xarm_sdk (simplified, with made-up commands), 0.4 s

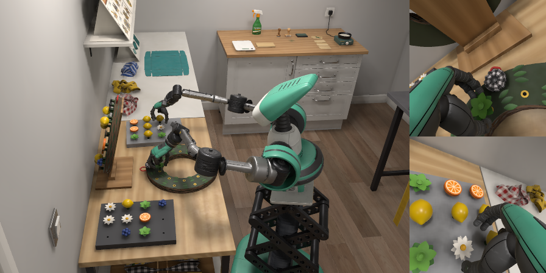R 753 -255 93, 0 0 -100, 98 -21 0, 62, tips 15 8 124, 24 85 125, 6 85 125, -10 40 66, -22 39 59. L 624 106 72, 1 0 -100, -88 -47 -1, 41, tips 15 -18 124, 24 -74 126, 6 -73 125, -10 -42 56, -22 -42 51. Base. Camera 34 1542 1271, 21 -81 -56, -97 -26 2
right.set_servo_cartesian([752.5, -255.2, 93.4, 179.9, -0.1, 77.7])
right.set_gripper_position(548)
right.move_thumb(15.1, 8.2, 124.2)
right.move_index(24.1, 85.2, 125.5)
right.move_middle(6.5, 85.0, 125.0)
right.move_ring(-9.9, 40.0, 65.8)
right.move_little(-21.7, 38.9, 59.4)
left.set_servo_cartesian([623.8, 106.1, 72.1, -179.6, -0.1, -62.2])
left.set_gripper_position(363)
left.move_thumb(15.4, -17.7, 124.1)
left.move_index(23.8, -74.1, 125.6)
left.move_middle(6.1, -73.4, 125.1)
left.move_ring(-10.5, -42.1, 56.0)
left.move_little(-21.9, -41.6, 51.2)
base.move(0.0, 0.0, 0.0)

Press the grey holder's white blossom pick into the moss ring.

right.set_servo_cartesian([752.6, -255.2, 93.2, 179.9, -0.1, 77.7])
right.set_gripper_position(550)
right.move_thumb(15.2, 8.1, 124.2)
right.move_index(24.0, 85.4, 125.5)
right.move_middle(6.5, 85.2, 125.0)
right.move_ring(-10.0, 40.1, 65.8)
right.move_little(-21.1, 39.7, 58.6)
left.set_servo_cartesian([624.1, 106.8, 66.5, -179.6, -0.1, -62.3])
left.set_gripper_position(232)
left.move_thumb(16.1, -28.8, 122.3)
left.move_index(22.9, -67.1, 124.6)
left.move_middle(6.3, -68.3, 124.3)
left.move_ring(-10.7, -42.4, 55.6)
left.move_little(-21.3, -40.7, 52.0)
